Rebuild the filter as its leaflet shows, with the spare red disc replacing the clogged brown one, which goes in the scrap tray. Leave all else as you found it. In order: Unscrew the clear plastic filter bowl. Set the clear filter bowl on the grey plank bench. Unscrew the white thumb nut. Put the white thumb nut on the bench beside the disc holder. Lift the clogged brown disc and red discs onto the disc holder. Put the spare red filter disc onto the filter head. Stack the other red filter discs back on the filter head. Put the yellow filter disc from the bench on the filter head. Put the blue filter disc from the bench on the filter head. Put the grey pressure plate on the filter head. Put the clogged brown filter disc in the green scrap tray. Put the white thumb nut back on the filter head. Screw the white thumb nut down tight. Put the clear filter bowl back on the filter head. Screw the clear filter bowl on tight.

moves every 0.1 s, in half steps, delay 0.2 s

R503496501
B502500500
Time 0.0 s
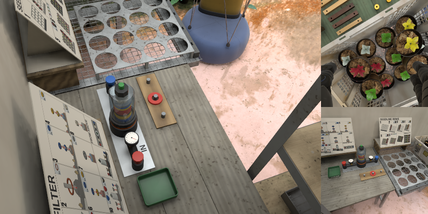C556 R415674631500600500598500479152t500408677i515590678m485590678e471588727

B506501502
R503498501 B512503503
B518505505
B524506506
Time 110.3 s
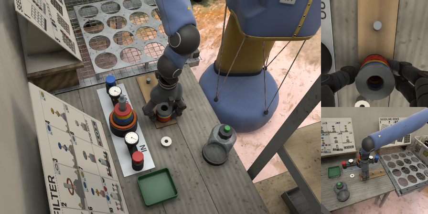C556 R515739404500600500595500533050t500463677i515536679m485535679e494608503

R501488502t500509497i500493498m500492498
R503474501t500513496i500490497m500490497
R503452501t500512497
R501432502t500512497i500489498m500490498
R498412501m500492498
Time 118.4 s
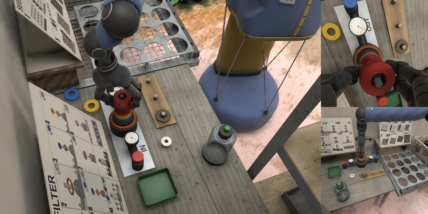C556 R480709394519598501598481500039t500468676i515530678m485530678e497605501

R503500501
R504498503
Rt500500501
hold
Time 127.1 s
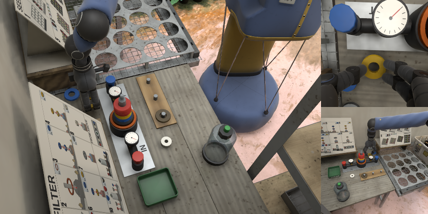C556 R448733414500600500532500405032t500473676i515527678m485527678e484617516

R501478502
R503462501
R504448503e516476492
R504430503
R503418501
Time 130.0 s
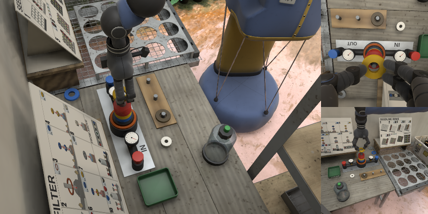C556 R480693394500600500531500405032t500473676i515527678m485527678e509591503

R502524504
R502524504
R501524502
R501522502
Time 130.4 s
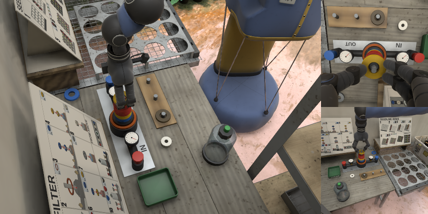C556 R480699394500600501531500405032t500473676i515527678m485527678e506594503

R504516503
R504510503
hold
hold
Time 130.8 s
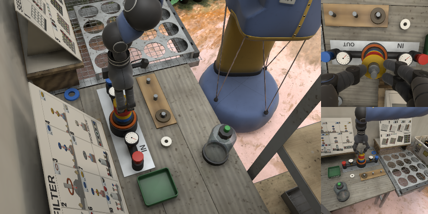C556 R480703394500600500531500405032t500473676i515527678m485527678e504596502

R501500502500502500500t500508498i500494499m500494499
R501498502500504500500t500492504i500509503m500509503
Rt500460507i500538506m500540506
R502498504t500440502i500560501m500555502
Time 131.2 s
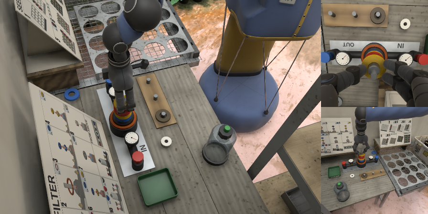C556 R480703394500600501530501405032t500473676i515528678m485528678e504596502

R502492504t500440495i500549497m500550496
R501474502t500470493i500528494
R504450503
R501436506
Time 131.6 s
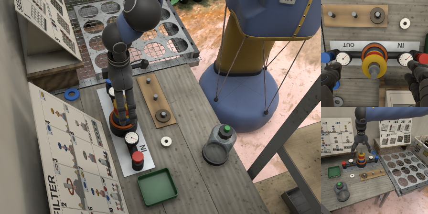C556 R479702394500600501529501404152t500409677i515587680m485586680e505595502

R491436514
R478450527500502500500
R460466545498506501500e496492527
R447480559498508501500
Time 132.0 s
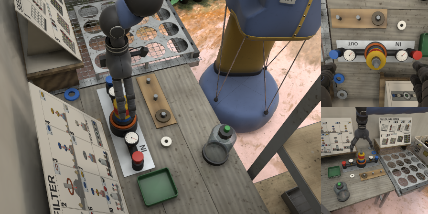C556 R477690397500600500529500404152t500408676i515590678m485590678e508590505

R440492567500508500500
R434500563499508498500
R428508544498510501500
R422514522498510501500
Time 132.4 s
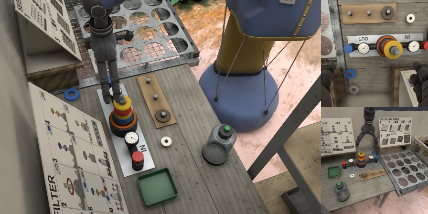C556 R464688409501600498523498403152t500407676i515590678m485590678e503591516

R418520497500508500500
R414526481500508500500
R417530475499508503500
R423536477499506503500
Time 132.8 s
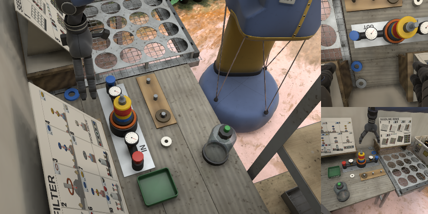C556 R447693409502600498517497401152t500407676i515590678m485590678e500596511

R437546483499504503500
R453558488
R475564495
R493566499
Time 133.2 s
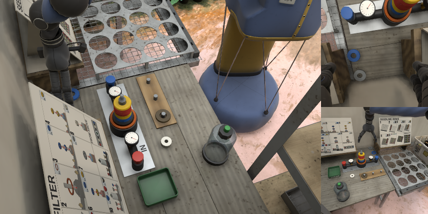C556 R432703405501600498514498401152t500407676i515590678m485590678e498605500

R503562501
R504560503
R504558503
R502558504
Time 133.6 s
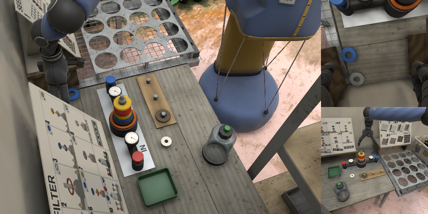C556 R431717405501600498514498401152t500407676i515590678m485590678e492612501

R502558504
R502554504e482534496
R502540504e487528496
R504524503e491522496
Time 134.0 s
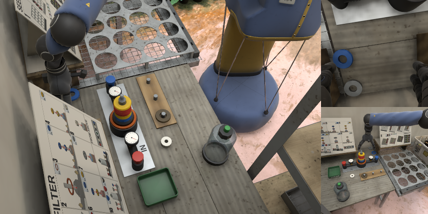C556 R431730405500600498514498401152t500407676i515590678m485590678e488618502

R504510503e495516494
Re496512493
hold
hold
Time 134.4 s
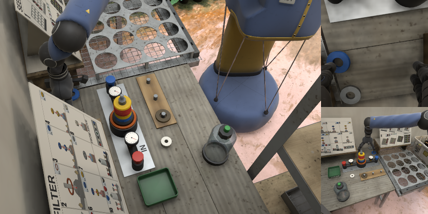C556 R431734405500600497514497401152t500407676i515590678m485590678e487620503

R501504502
R503512501
R503518501
R503518501
R503514501
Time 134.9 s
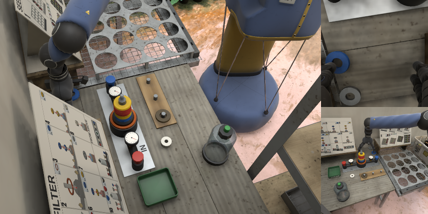C556 R431737405500600497514497401152t500407676i515590678m485590678e487621502

R503508501
R503504501
R501504502t500502501
R502502504497500499500
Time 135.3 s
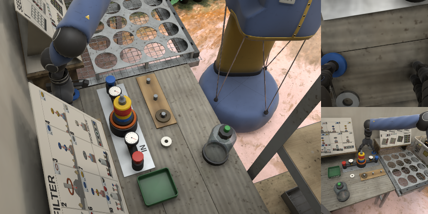C556 R431740404500600498514498401152t500406676i515590678m485590678e486623501

R502502504
Rt500504502
hold
Rt500508502i500496500m500496500
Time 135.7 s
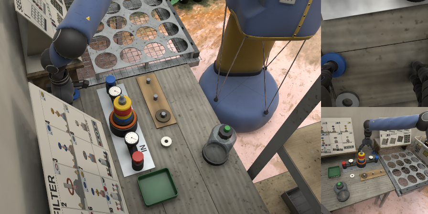C556 R431740404500600498514498401152t500406676i515590678m485590678e487623500

Rt500515501i500488500m500489500
Rt500514501m500489500
Rt500515501i500490499m500490499
Rt500504500i500490499m500490499
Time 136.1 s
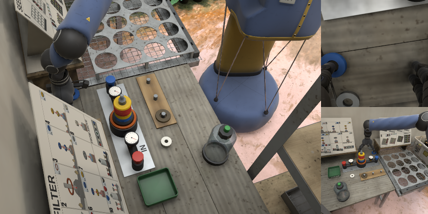C556 R431740405500600499514499401147t500412676i515581679m485581679e487623500

Rt500494500i500489499m500489499
Ri500488500m500488500
Ri500487500m500487500
Ri500487500m500487500
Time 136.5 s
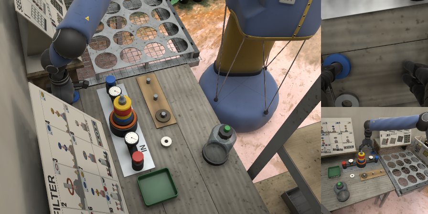C556 R431741405501600497514497401129t500416677i515568678m485568678e486623502

Ri500487500m500488500
Ri500487500m500488500
Rt500507500i500499500m500499500
Rt500516501i500498500m500497500
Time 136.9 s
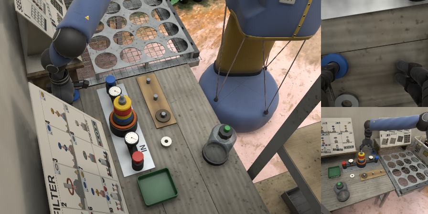C556 R431741405501600497514497401117t500413676i515552678m485553678e485623502

Rt500514500i500495500m500495500
Rt500517499i500495500m500495500
Rt500518499i500495500m500495500
Rt500517500
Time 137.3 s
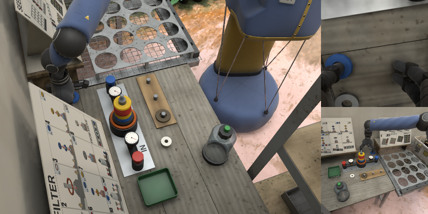C556 R431741405501600497514497401096t500428677i515547678m485547678e485623502

Rt500514500
Rt500511500
Rt500502500i500497500m500497500
Rt500505499i500494499m500493499
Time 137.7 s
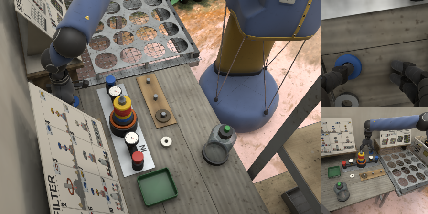C556 R431741405501600497514497401072t500449676i515544678m485544678e485623502

Rt500501500i500499500m500499500
Rt500506500i500498500m500498500
R503496501t500502501i500504501m500504501
R504496498
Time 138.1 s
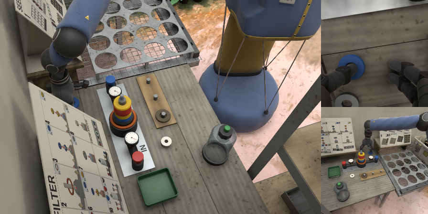C556 R431741405501600497514497401065t500453676i515540678m485540678e485623502

R505496497i500503500m500503500
R504496495
R506496495
R507496492
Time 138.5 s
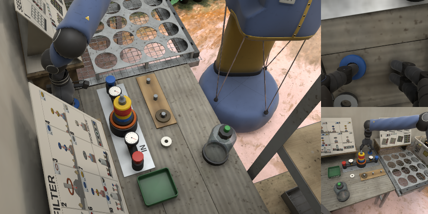C556 R431741404501600497514497401066t500455677i515543678m485543678e486623501

R509496491
R509496491
R509496491
R508498489
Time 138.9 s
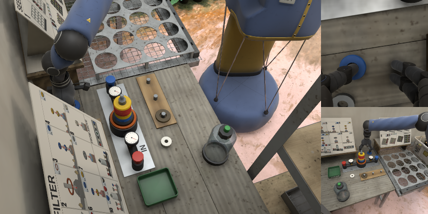C556 R432741402501600497514497401066t500455677i515544678m485543678e487623499

R508498489
R509498491
R508498494
R506498495
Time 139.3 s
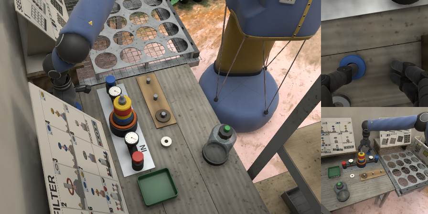C556 R434741399501600497514497401066t500454677i515544678m485543678e488624497

hold
Rt500501499
Rt500502499
hold
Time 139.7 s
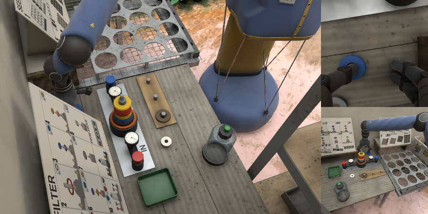C556 R434741398501600497514497401067t500454676i515544678m485543678e488624496

R503494501
R503488501
R502478504
R502470508t500500501
R500470513501500502500t500499501
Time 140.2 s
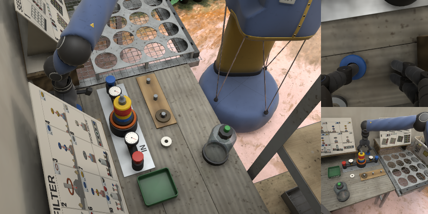C556 R434740397501600497514497401065t500456676i515544678m485543678e488623497

R498480526503500501500
R497490538504500500500
R496496545
R495498543503500501500
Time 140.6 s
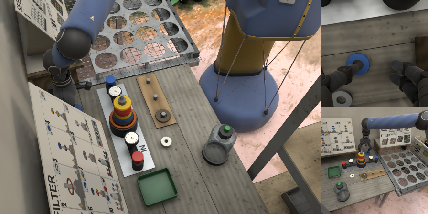C556 R434736401500600498514498401066t500455677i515544678m485543678e488620500

R497508533503500501500
R498516519
R500520509
R502514504
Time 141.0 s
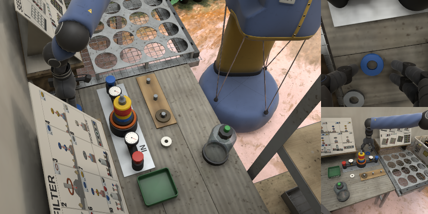C556 R433737409500600500514500401066t500455677i515544678m485543678e486621505

R504506503
hold
hold
hold
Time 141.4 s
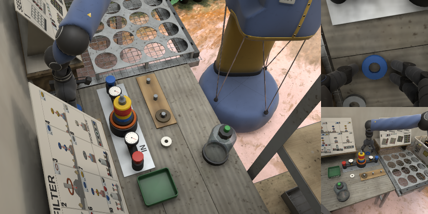C556 R432741409500600500514500401066t500455677i515544678m485543678e485622505

R503496501500502500500t500504500i500496500m500496500
R502496499500504500500t500512500i500488500m500488500
Rt500512500i500488500m500488500
R503496501t500513500i500488500m500488500
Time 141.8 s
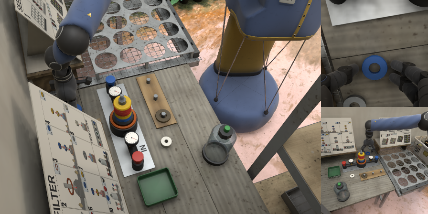C556 R433740409500600500513500401057t500459677i515540678m485539678e485622504

Rt500505500i500497500
Rt500505498i500498499m500498499
Rt500505498i500497499m500498499
Rt500508498i500494499m500495499
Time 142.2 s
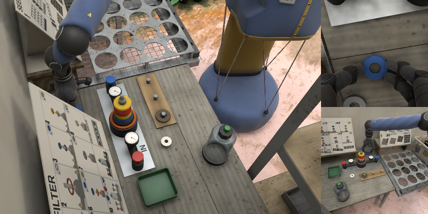C556 R433740409500600500512500401044t500466677i515533678m485532678e485622504

hold
R501496502
R501496502
R502496504
R502496504t500505499i500495499m500496499
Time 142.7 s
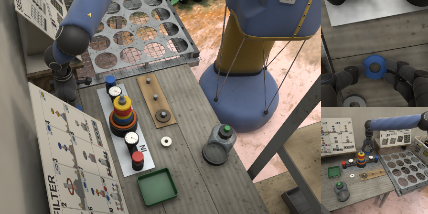C556 R433740409500600500512500401036t500471676i515530678m485530678e486622504

R504496503t500505499m500495499
R504494503i500496499
Rt500505499i500495499m500495499
R501492502i500495499
R501492502t500507498i500494499m500494499
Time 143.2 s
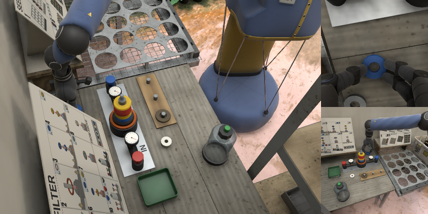C556 R433739409500600500512500401032t500473676i515528678m485528678e486622504

R503490501m500494498
R504486503t500509497i500493498m500493498
R502480504
R502474504
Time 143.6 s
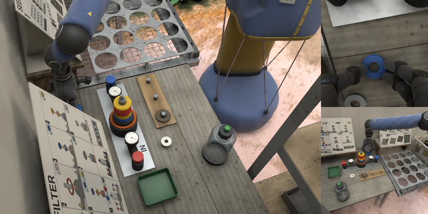C556 R433738409500600500512500401032t500473676i515528678m485527678e486621504

R501472502
R503474501
R501484502
R502492504
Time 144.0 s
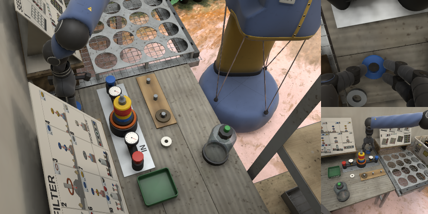C556 R433733409500600500512500401031t500473676i515527678m485527678e487619505

hold
hold
R503488501500498500500
R503478501500496500500
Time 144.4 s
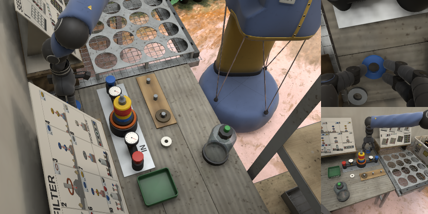C556 R433733409500600500512500401031t500473676i515527678m485527678e487618505

R503462501500496500500
R503446501500494500500e521478485
R503426501500494500500
R504416503500494500500
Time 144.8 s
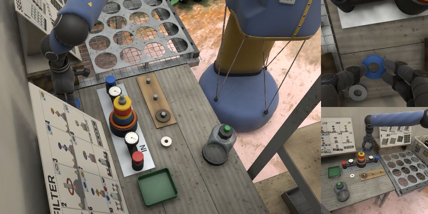C556 R432726409500600500515500401031t500473676i515527678m485527678e490614504

R509410500500496500500
R515412499500496500500
R529414492500494500500
R542422490503494501500
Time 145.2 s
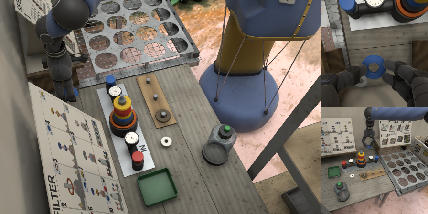C556 R434709408500600499519499402031t500473676i515527678m485527678e496605504

R555432485503494501500
R567442481502494499500
R573454480
R578464478499496498500
